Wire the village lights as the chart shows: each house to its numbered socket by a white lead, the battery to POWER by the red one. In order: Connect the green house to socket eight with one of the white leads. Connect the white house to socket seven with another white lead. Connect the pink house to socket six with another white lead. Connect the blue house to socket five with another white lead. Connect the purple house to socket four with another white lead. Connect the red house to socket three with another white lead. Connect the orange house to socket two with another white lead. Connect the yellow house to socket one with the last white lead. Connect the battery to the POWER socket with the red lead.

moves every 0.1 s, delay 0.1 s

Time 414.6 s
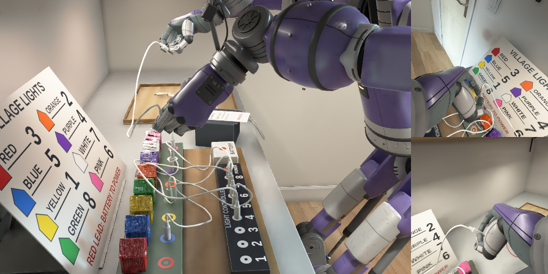C524 R477549491451574453431500572000t518537606i519555608m507544563r490543556e521519569 L481561405439562548535466588001t520466607i519445608m507455563r490457556e574523354

R521528445494492505500e482524459 L503528445488492501500
R521530446494492505500e486530457 L503531448487493501500
R520533447494492505500e494546459 L502536451487493502500
R518535449493492505500e505563463 L502541456488494502500
R516531454494493505500e514565468 L501543472492496501500
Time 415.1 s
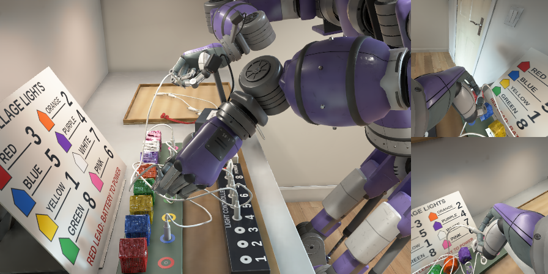C524 R487563462453564440421500561000t518537606i519555608m507544563r490543556e513534547 L483576377432569525523487597001t520466607i519445608m507455563r490457556e583523352

R513527462495495504500e519556475 L501543489
R508517478497497502500e514534486 L501528499t500478486i504519485
R503507492 L501512501
hold
hold
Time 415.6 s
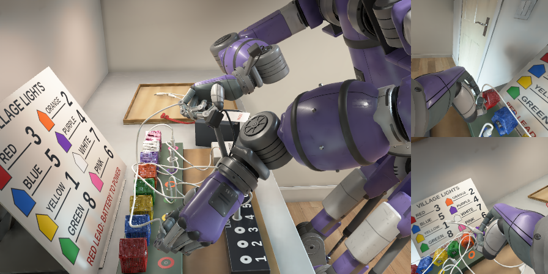C524 R493574446455558432417500555000t518537606i519555608m507544563r490543556e519556536 L483592369431570518519494598001t519466607i519445608m507455563r490457556e581527353

hold
hold
L500503499497500502500
L501507499494500504500
L502511499493500504500
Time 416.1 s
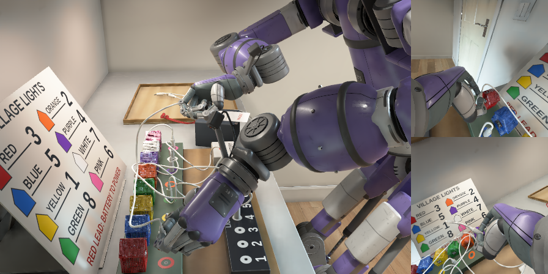C524 R493574446455558432417500555000t518537606i519555608m507544563r490543556e519556536 L483593369429569516519497598001t519466607i519445608m507455563r490457556e580527353

L501511500494500504500
L501509500496500503500
L500507500
L500505500
L500504500
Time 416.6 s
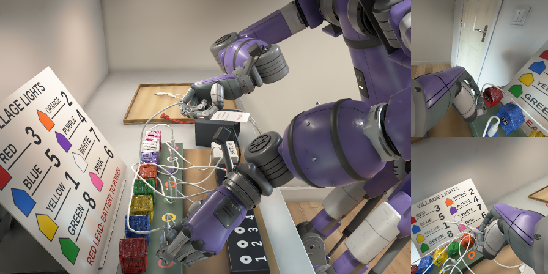C524 R493574446455558432417500555000t518537606i519555608m507544563r490543556e519556536 L484597369426566511519505598001t519466607i519445608m507455563r490457556e578531354

hold
L500502500
hold
hold
hold
hold
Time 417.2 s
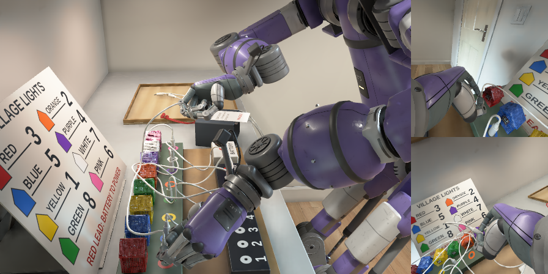C524 R493574446455558432417500555000t518537606i519555608m507544563r490543556e519556536 L484598368426566511519505598001t519466607i519445608m507455563r490457556e578531354

hold
L500504500
L500506500
L501508500
L501508500
L501508500t500478485i504519486
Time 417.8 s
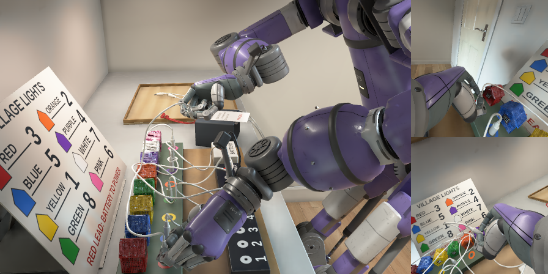C524 R493574446455558432417500555000t518537606i519555608m507544563r490543556e519556536 L484599369426566511519505598001t519466607i519445608m507455563r490457556e578532354

L501508500
L501508500
L501508500
hold
L500506500
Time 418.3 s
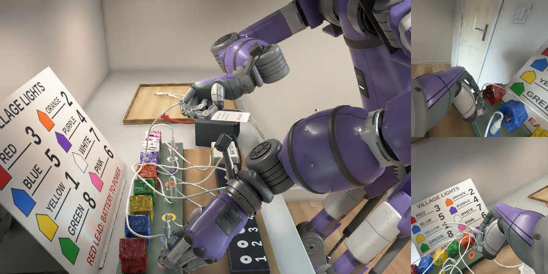C524 R493574446455558432417500555000t518537606i519555608m507544563r490543556e519556536 L484600369426566511519505598001t519466607i519445608m507455563r490457556e577532354

hold
hold
hold
hold
hold
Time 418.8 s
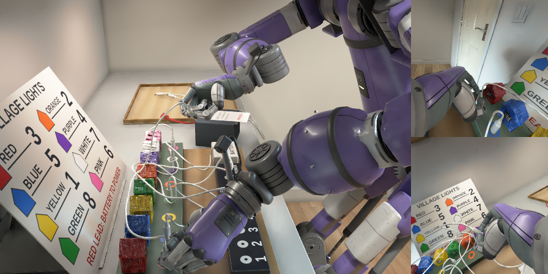C524 R493574446455558432417500555000t518537606i519555608m507544563r490543556e519556536 L484600369426566511519505598001t519466607i519445608m507455563r490457556e577533354

hold
hold
L500502500500500500500t499481488i503517489
Re504507501 L499500500t499491496i501508496
R499500499 Lt500501500i500500499
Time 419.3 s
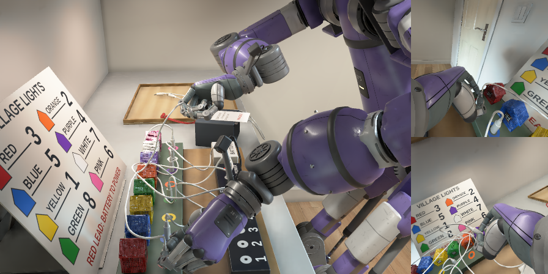C524 R493573446455558432417500555000t518537606i519555608m507544563r490543556e519557536 L484600369426566511519505598001t519466607i519445608m507455563r490457556e577533354

Re506510501 L501498500i500499500
L509491498t500502500i500498500
L519480497t500503500i500498500
L525463499500501500500t500505500i499494500m500500502r500501502
L524450506502502498500t499507500i499490500m500501506r500501505
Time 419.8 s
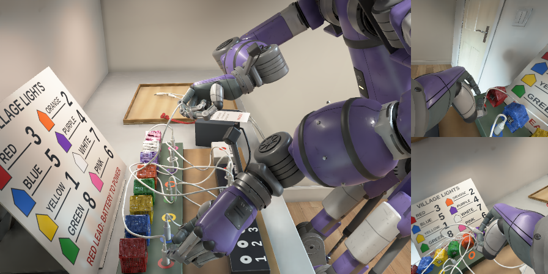C524 R492574446455558432416500555000t518537606i519555608m507544563r490543556e521559536 L490592368426566511520505598006t519470607i519442608m507455563r490457556e585526352

L513454525507506494500t499504499r500501505
L501464545512511490500t499501499m500500506r500501505
L491472557516515488500m499500506r500501505
L487474559518518488500r500501504
L490474560519520489500r500501503
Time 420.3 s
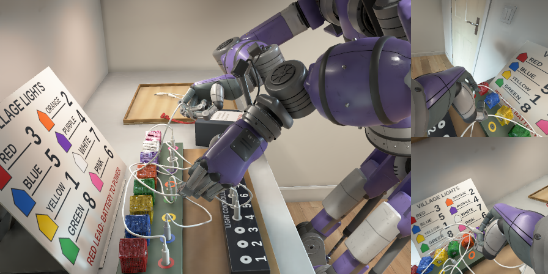C524 R492574446455558432417500555000t518537606i519555608m507544563r490543556e521559536 L492575387439572535534484593013t518473606i518433608m506456572r490459563e590520352

L497474557518520491500r500501502
L502474559519521493500m500500501
L505476559519521496500
L506480559519521498500
L506485559518519500500e481503503
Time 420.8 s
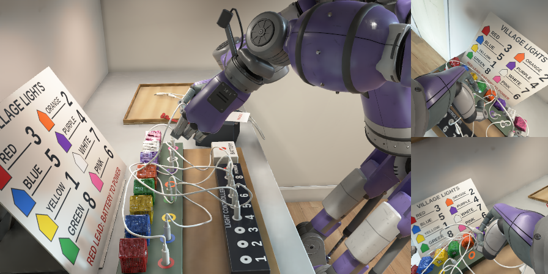C524 R492574446455558432417500555000t518537606i519555608m507544563r490543556e521559536 L494561422471558576562450561013t518473606i518433608m506456574r490460566e581522352

L501499554512513500500e472510506
L496510547506506500500e466515508
L495513529503502500500
hold
L500501500
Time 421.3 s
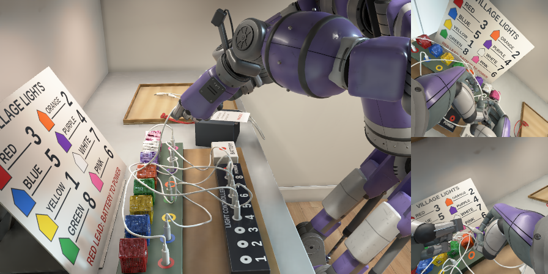C524 R492574446455558432417500555000t518537606i519555608m507544563r490543556e521559536 L493562441480548586568444547013t518473606i518433608m506456574r490460566e570526355

hold
hold
hold
L497512507502499499500
L495522514504498499500
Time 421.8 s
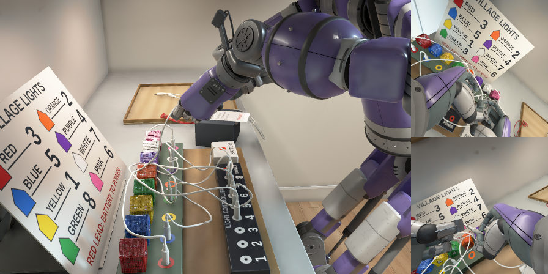C524 R492574446455558432417500555000t518537606i519555608m507544563r490543556e521559536 L493563441480548586568444547013t518473606i518433608m506456574r490460566e570526355

L496521515
L498513510
L499506504
hold
L500500500
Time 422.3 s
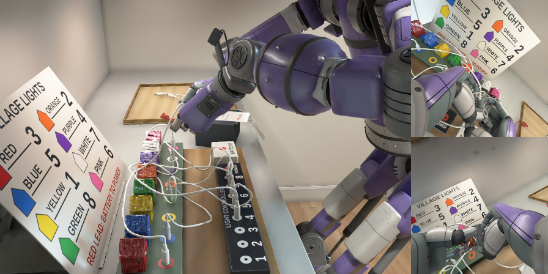C524 R492574446455558432417500555000t518537606i519555608m507544563r490543556e521559536 L492570447479545587567442546013t518473606i518433608m506456574r490460566e565532357

hold
Lt500497500i500503500
Lt500495500i500506500
hold
Li501506500
Li501506499
Lt500499500i501506499
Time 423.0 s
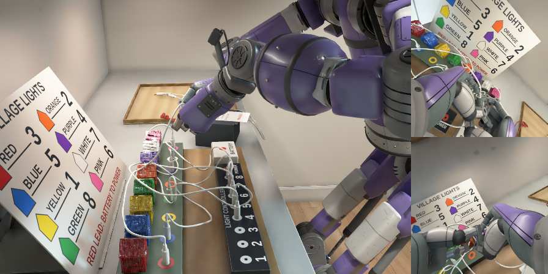C524 R492574446455558432417500555000t518537606i519555608m507544563r490543556e521559536 L492570447479545587567442546006t518468606i518439608m506456574r490460566e565532357

Lt499498500i500506500
Lt499497500i500505500
Rt503519488i505480484m500501500 Lt500500499i500501499
R500500500 Lt501493496i502507495m500500498r500500498
Lt502485491i503514490m500500497r500500497
Lt503479488i504518486
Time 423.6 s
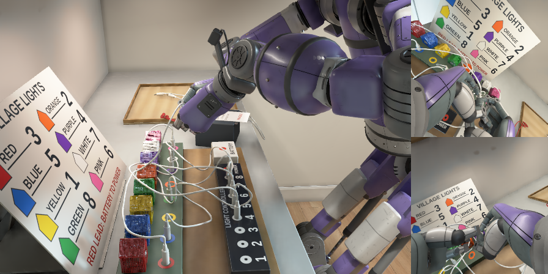C524 R492573446455558432417500555000t518537605i519555608m507545563r490543556e521559536 L492570447479545587567442546001t518466606i519444608m506456573r490460565e565532357

Lt502481488m500500497r500500497
Lt503479488i504520486m500500497r500500497
Lm500500497
Lm500500497r500500497
R500500500 Lt503479487i505520485m500500497
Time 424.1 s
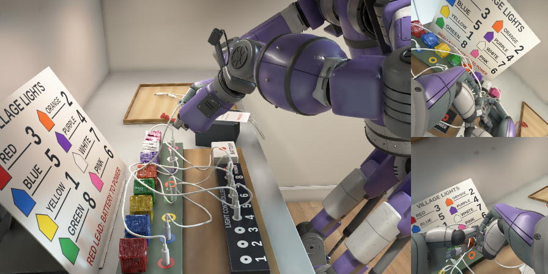C524 R492574446455558432417500555000t518537605i519555608m507545563r490543556e521559536 L492570446479545587567442546000t517465607i519444609m506456569r490460561e565532357

Rt502515492i504484489 Lm500500497r500499497
Rt500505498i501494497
Rt500499500i500501500 Lm500500497r500499498
Rt500499500
Rt500498500i500502500 Lm500499498r500499499
Rt500498501i500502500
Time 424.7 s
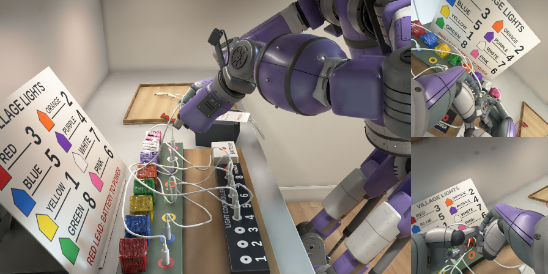C524 R493574446455558432417500555001t518535606i518557609m507545563r490543556e521559536 L492570446479545587567442546000t517465607i518444609m506456563r490458557e565532357

Rt500494500i499507499m500499502r500499502
Rt499488501i498513499m500499505r500499505 Li505520484r500499499
Rt499485500i498516499m500498507r500499505
Rt498486504i498516502m500499507r500499505
Rt498488505i498512504m500500506r500499505
Rt499493504r500499504
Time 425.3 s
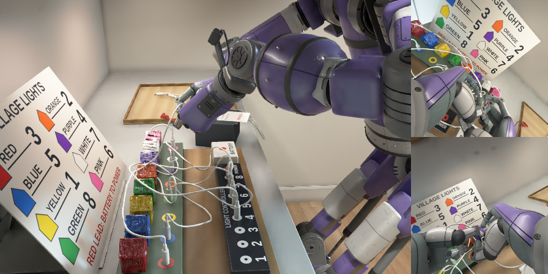C524 R492574446455558432417500555024t517519607i516574608m507543570r490542561e521559536 L492570447479545587567442546001t518466607i519444609m506455563r490457556e565532357

Rr500499504
Rt500499500m499500501r500499502
hold
Rm500500501
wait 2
R501498503 L499499499
R508490516 L497499496
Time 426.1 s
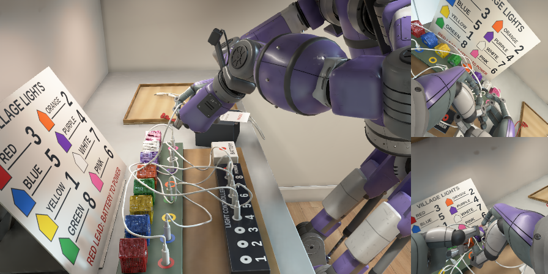C524 R492574446455558432417500555035t515512611i515581612m506544574r490540566e521559536 L492570447479545587567442546001t518466607i519444609m506455563r490457556e565532357

R511482531501499499500 L495499492
R494484543505499497500e500482542 L493498490
R473490548509499495500e501472550 L492497488
R463495545509499494500e504472547 L492498488
R465497539508499495500e506476539 L494499489
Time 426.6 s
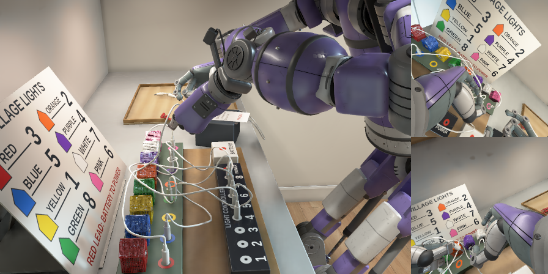C524 R488568465459565436416500554035t515512611i515581612m506544574r490540566e522550556 L489569442479545587567442546001t518466607i519444609m506455563r490457556e567530356

R479499523505499497500 L497499494
hold
hold
hold
hold
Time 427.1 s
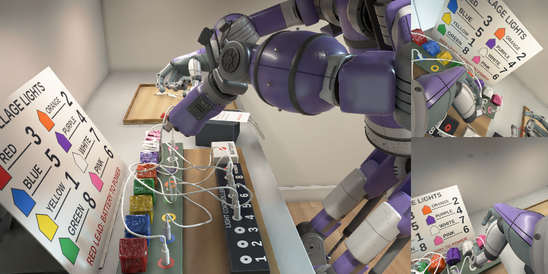C524 R481567473462570440415500553035t515512611i515581612m506544574r490540566e523547562 L487569440479545587567442546001t518466607i519444609m506455563r490457556e567529356

hold
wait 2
Le501507501
L500500501e502514502
Le503518503
Le503518503
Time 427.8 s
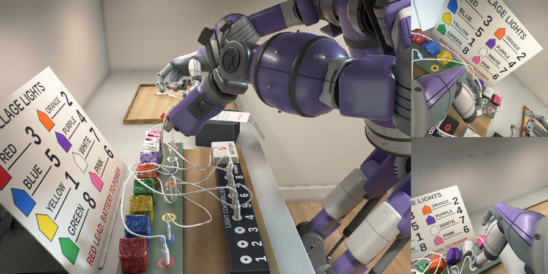C524 R481567473462570440415500553035t515512611i515581612m506544574r490540566e523547562 L488569440479545587567442546001t518466607i519444609m506455563r490457556e568532357

Le504519503
Le504521504
Le504523506
Le503525508
Le504526509
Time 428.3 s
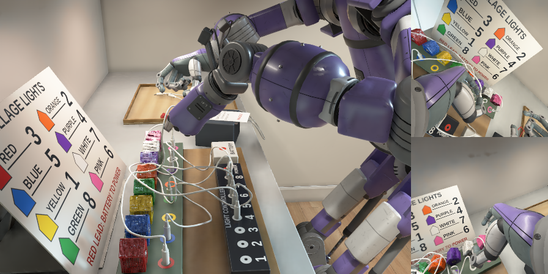C524 R481567473462570440415500553035t515512611i515581612m506544574r490540566e523546562 L488569440479545587567442546001t518466607i519444609m506455563r490457556e570545360

Le503529512
Le503528513
L500501500
hold
R500500500
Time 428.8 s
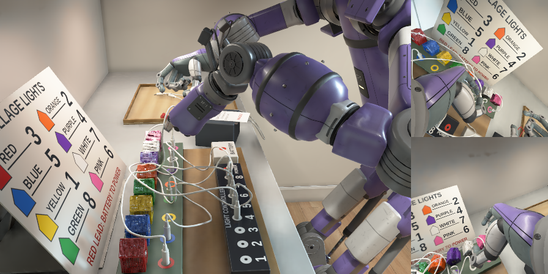C524 R481567473462570440415500553035t515512611i515581612m506544574r490540566e523546562 L488569440479545587567442546001t518466607i519444609m506455563r490457556e571555364

hold
hold
L498498489495500508500
L497496478489499516500
L496495469484498522500
L497495465483498525500
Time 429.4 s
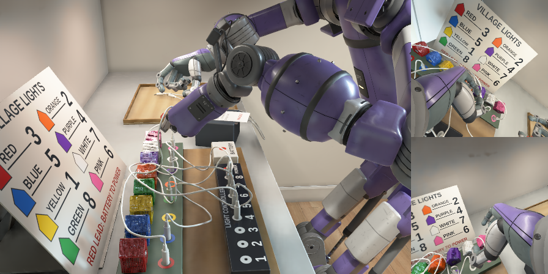C524 R481567473462570440415500553035t515512611i515581612m506544574r490540566e523546562 L486568434471550582574457552001t518466607i519444609m506455563r490457556e575552362

L500494457482498525500
L505495453483497521500
L507496463488498512500e525454485
L508499477494499504500e513462491
L507500485497499500500e511480496
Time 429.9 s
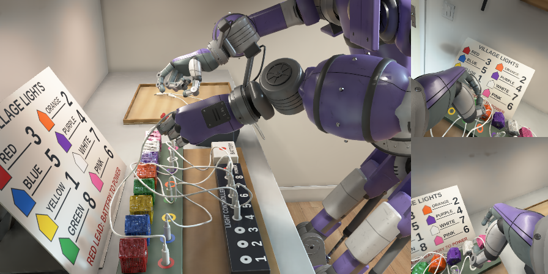C524 R481567473462570440415500553035t515512611i515581612m506544574r490540566e523546562 L487566413451557566580499560001t518465607i519444608m506455563r490457556e591535353

L508500485498499499500t503478486i505521485e517499500
L508500483498499499500e520511503
L508500483498499499500e521515504
L509500482498499499500e523518506
L520505471497498497500e538522511
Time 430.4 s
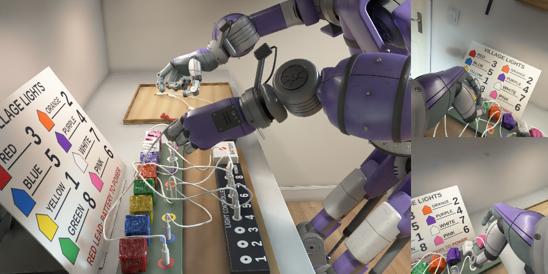C524 R481567473462570440415500553035t515512611i515581612m506544574r490540566e523546562 L491566405451560563579500561001t518466607i519445609m506455563r490457556e599534353

L533509460496497496500e551518516
L543515457494497496500e558510520
L547519464494497496500
L551523476494497495500
L551526488495497495500
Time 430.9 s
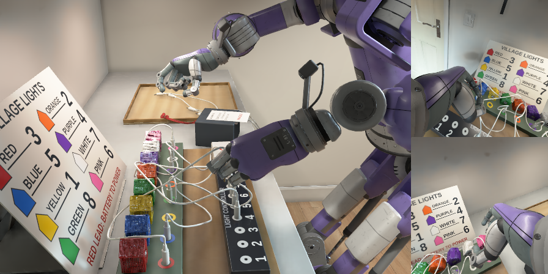C524 R481567473462570440415500553035t515512611i515581612m506544574r490540566e523546562 L510573387452568556576500565001t518466607i519445609m506455563r490457556e623541362

L536535498496498496500
L514541504497498497500
L487536509
L470521511
L475509508
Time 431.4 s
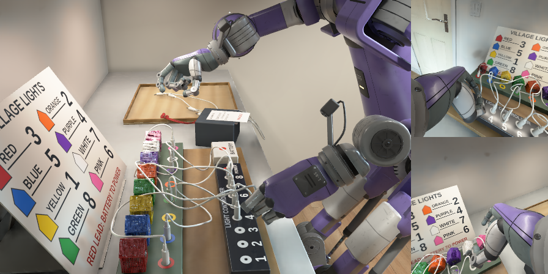C524 R481567473462570440415500553035t515512611i515581612m506544574r490540566e523546562 L518590387454573550573500568001t518466607i519445609m506455563r490457556e635548372

L490502503e489503494
hold
L501500500
hold
hold
L500505499498500502500
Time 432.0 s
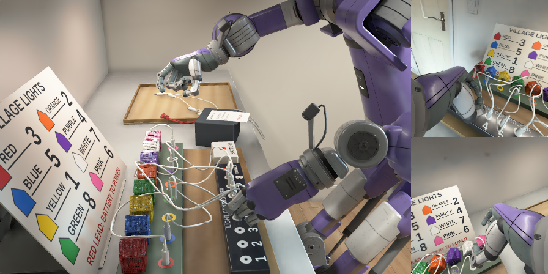C524 R481567473462570440415500553035t515512611i515581612m506544574r490540566e523546562 L514591388454574550573500568001t518466607i519445609m506455563r490457556e629552370

L501510499497500504500
L501512500498500504500
L501510500499500503500
L500508500
L500506500
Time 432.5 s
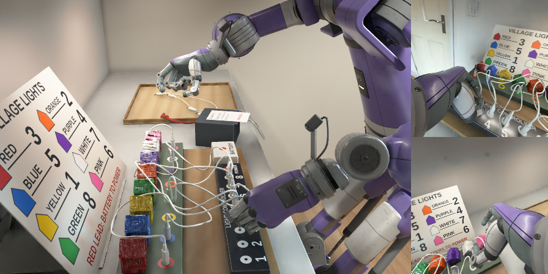C524 R481567473462570440415500553035t515512611i515581612m506544574r490540566e523546562 L514596388451573548573505568001t518466607i519445609m506455563r490457556e631556373

hold
hold
L500502500
hold
hold
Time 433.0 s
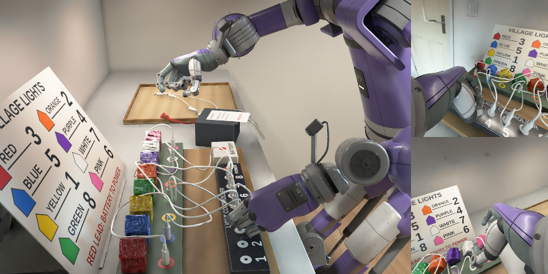C524 R481567473462570440415500553035t515512611i515581612m506544574r490540566e523546562 L514597388450572548573506568001t518466607i519445609m506455563r490457556e631556374

L500504500
L500507500
L501509500
L501508500
L501508500
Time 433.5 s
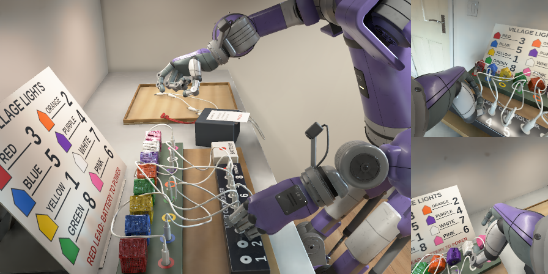C524 R481567473462570440415500553035t515512611i515581612m506544574r490540566e523546562 L514598388450572548573506568001t519466607i519445609m506455563r490457556e631557374

L501508500
L501508500
hold
L501508500
hold
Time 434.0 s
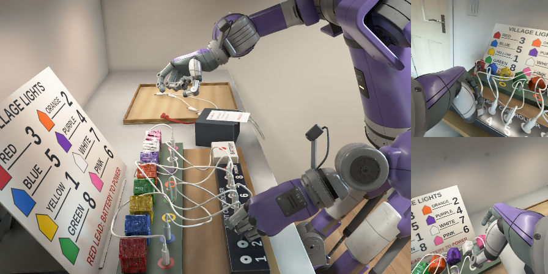C524 R481567473462570440415500553035t515512611i515581612m506544574r490540566e523546562 L514599388450572548574507567001t520466607i519445608m506455563r490457556e631557375

hold
hold
Rt500503496i501497496 L500502500t499482489i503516489
Rt501509495i501492496 L500501500500500500500t499494497i501506497
Rt502512496i502488497 L500500500t500501500i500499500
R500500502501499499500t502511498i502489499 L500499499t500502500
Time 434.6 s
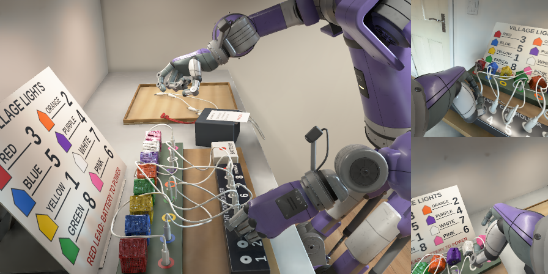C524 R481567473462570440415500553030t516515608i516578609m506544574r490540566e523547562 L514600388450572548573506568001t520466607i519445609m506455563r490457556e631558375

R501503513506495495500t501503500i501495500 L505493495i500498500
R503506526512490491500i501496500 L510485490t500503500i499498500
R504509538516485488500i500498500 L515469487t500505500i499493500m500500502r500501502
R505511544518481486500t499500500 L516456486t499507500i499490499m500501506r500501505
R505512548517478486500t500504500e525471539 L512447492503501502500t498504500m500500506r500503506
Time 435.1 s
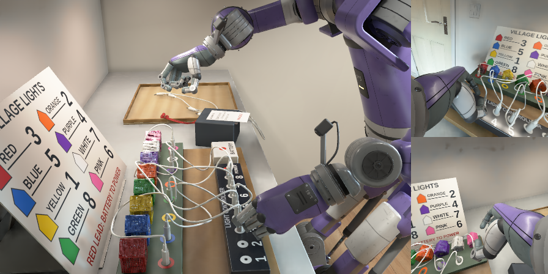C524 R483570482477582447409502542017t517523607i518567608m506544574r490540566e527541571 L518593384450572548573506568006t520470607i518442609m506455563r490457556e634550373

R505512549515476487500t500502499i500498499e528473537 L505446501506502504500t498501499m500500506r500502507
R505512552513474489500t501506498i501494498m500500497r500500498 L496448512510502507500m500500506r500501505
R506513552510472492500t500500499i500499500m499500500r499500500 L488455521512502508500r500500504e496494495
R507514553508471495500t500501501i499502501r500500501 L478471531512502509500t499499500e483515493
R508515554507470498500t500500501i499504501m500500502r500500501 L470487539512503509500
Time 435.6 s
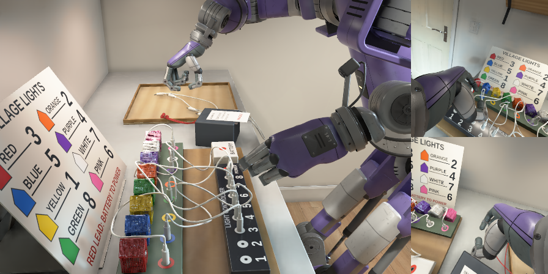C524 R487578511516594470401516497011t517527605i518563607m506544573r490540565e546528592 L518565388445560558575504566013t518473606i517433608m506456573r490460565e636538368

R509516554506469502500 L465497544512503509500m500500501
R510515554505469506500 L464501544512502508500
R510514552505470510500 L465502544511502507500
R510513551505472513500 L465502543511502507500
R510514549506473515500 L464502543511502508500
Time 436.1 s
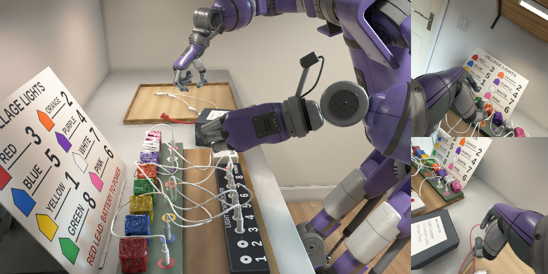C524 R492585539518598490415510449012t517528606i517567608m506544574r490540566e565524601 L500563411441538571577501563013t517473606i517433608m506456574r490460566e615562370

R510517546506475516500 L464503544511502508500
R506527533505482511500 L468503541510502507500
R502534518503491506500 L474502535508501505500
R499525506 L484502521505501503500
R500510502
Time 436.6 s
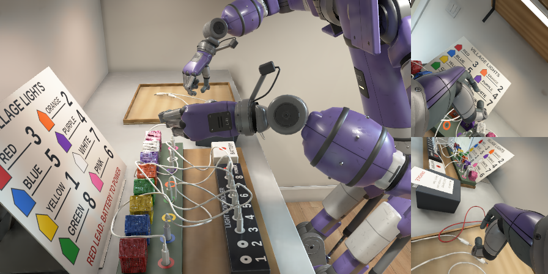C524 R494598557500600500433501426012t517528606i517567608m506544574r490540566e572523603 L484563431440518578579500561013t517473606i517433608m506456574r490460566e597582385

L500501500
hold
hold
hold
R500503499t500501500i500499500
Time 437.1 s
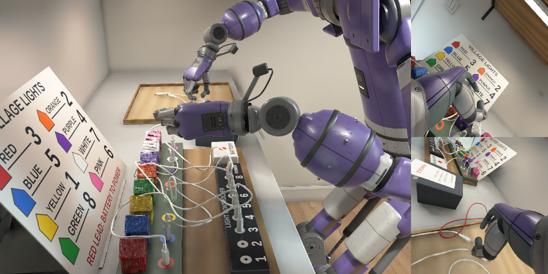C524 R494599557500600501433501426012t517528606i517567608m506544574r490540566e572523603 L483563432440517578579500561013t517473606i517433608m506456574r490460566e597582385

R500508499500499500500t501505498i501496498m500500498r500500498
R501512499t500502499i500498499m500500499r500499500
R501512499t501505498i501495498m500500498r500500498
R501512499t500498501i500501501m500500501r500500501
R501513499
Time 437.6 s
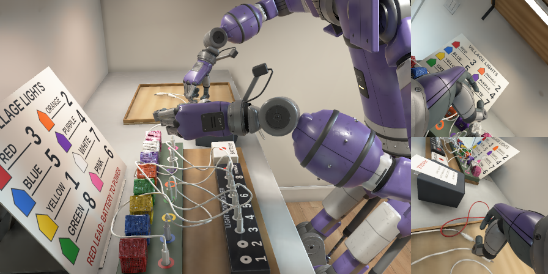C524 R495603557500600500433501425008t518531605i518564606m506544573r490540565e571524602 L483563432440517578579500561013t517473606i517433608m506456574r490460566e597582385

R501513499
R501513499499499500500
R501512499
R500510500
R500509500
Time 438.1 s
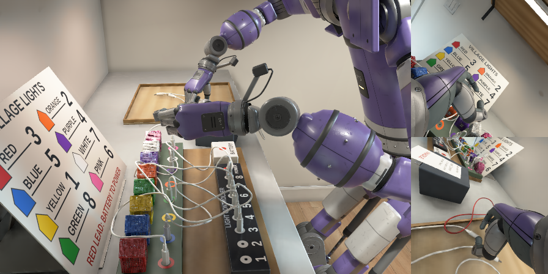C524 R495610556500600500434500425010t518529606i518565607m506544574r490540566e568527602 L483563432440517578579500561013t517473606i517433608m506456574r490460566e597582385

R501509500
R501508500
R500507500
hold
R500502500
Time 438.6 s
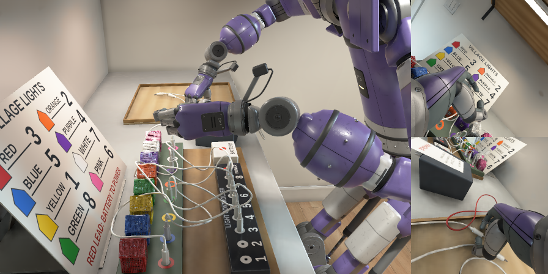C524 R495613556500600500434500425010t518529606i518565607m506544574r490540566e568528601 L483563432440517578579500561013t517473606i517433608m506456574r490460566e597582385

hold
hold
hold
hold
hold
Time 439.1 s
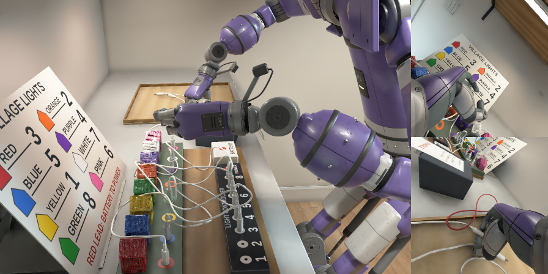C524 R495614556500600500434500425010t518529606i518565607m506544574r490540566e567529601 L483563432440517578579500561013t517473606i517433608m506456574r490460566e597582385

Rt500501500i500499500
Rt500505500i500495500
hold
Ri500495500
Ri501495500
